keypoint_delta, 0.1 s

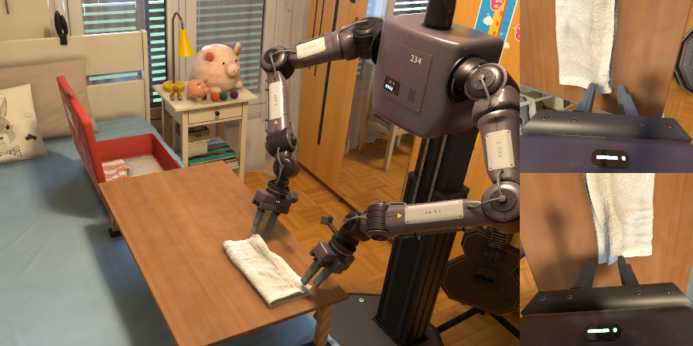R 64 952 1328, -31 89 -33, -79 -43 -43, 38. L 201 951 1110, -48 88 -2, 79 44 42, 36. Base. Camera 1751, 3 49 87, 100 -6 0

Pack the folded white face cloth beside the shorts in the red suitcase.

R504490503511503506502503502 L509491501504502502503504501 B500500500
